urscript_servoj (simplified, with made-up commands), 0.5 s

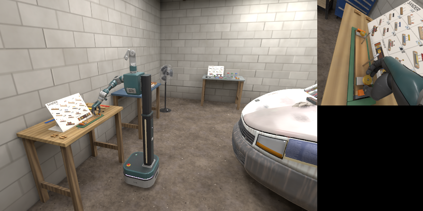R joints 79 15 -110 99 49 -39 45, 455 160 48, 0 0 -100, 50 87 0, 30, tips 15 24 124, 24 69 125, 6 70 126, -10 40 64, -21 38 58. Torso joints 788. Base. Camera -758 1650 768, 29 -90 -33, -95 -31 0
servoj([1.3872, 0.2608, -1.9207, 1.7273, 0.8516, -0.6832, 0.7796])
rq_move(176)
set_thumb([0.015, 0.024, 0.124])
set_index([0.024, 0.069, 0.125])
set_middle([0.006, 0.070, 0.126])
set_ring([-0.010, 0.040, 0.064])
set_little([-0.021, 0.038, 0.058])
set_torso([0.788])
set_base([0.000, 0.000, 0.0000])

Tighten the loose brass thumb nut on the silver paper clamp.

servoj([1.3871, 0.2626, -1.9197, 1.7232, 0.8624, -0.6815, 0.7792])
rq_move(198)
set_thumb([0.015, 0.027, 0.125])
set_index([0.024, 0.064, 0.125])
set_middle([0.006, 0.064, 0.126])
set_ring([-0.010, 0.040, 0.066])
set_little([-0.021, 0.039, 0.060])
set_base([0.000, 0.000, -0.0001])
